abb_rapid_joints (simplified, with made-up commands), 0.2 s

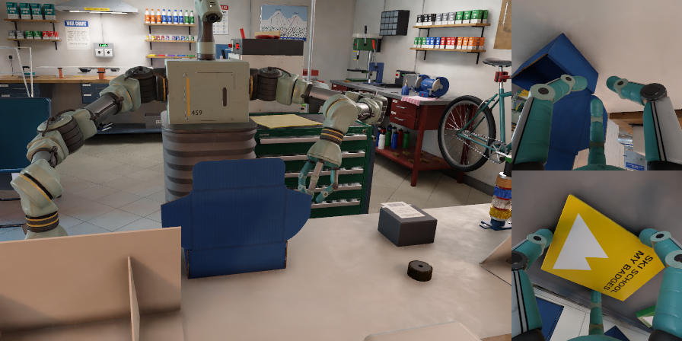R joints 69 38 -70 47 104 -100 -59, 610 -413 868, 0 0 -100, -11 99 0, 118, tips 0 -68 148, 58 32 147, -58 32 147. L joints 74 57 -73 111 110 -84 -17, 507 221 1003, 22 -37 -90, 9 93 -36, 30, tips 0 23 147, 20 -12 146, -20 -12 147. Torso joints 424. Base. Camera 1458 -171 1393, -92 23 -30, 23 97 2
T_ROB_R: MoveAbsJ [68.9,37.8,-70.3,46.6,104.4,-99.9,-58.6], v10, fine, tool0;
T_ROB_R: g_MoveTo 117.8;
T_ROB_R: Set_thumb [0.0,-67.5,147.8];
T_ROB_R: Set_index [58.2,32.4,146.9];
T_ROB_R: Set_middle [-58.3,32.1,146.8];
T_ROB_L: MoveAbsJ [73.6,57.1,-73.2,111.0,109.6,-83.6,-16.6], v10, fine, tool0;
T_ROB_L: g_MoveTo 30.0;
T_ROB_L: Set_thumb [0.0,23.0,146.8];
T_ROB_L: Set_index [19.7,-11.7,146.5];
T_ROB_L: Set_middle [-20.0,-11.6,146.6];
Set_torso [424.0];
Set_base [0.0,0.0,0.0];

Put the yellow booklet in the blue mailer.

T_ROB_R: MoveAbsJ [68.9,37.7,-70.4,46.7,104.2,-99.8,-58.6], v10, fine, tool0;
T_ROB_R: g_MoveTo 101.5;
T_ROB_R: Set_thumb [0.0,-57.3,148.8];
T_ROB_R: Set_index [38.5,22.1,147.6];
T_ROB_R: Set_middle [-38.5,22.7,147.8];
T_ROB_L: MoveAbsJ [73.7,57.1,-73.2,111.0,109.7,-83.6,-16.6], v10, fine, tool0;
T_ROB_L: g_MoveTo 29.8;
T_ROB_L: Set_index [19.7,-11.8,146.4];
T_ROB_L: Set_middle [-20.3,-11.8,146.7];
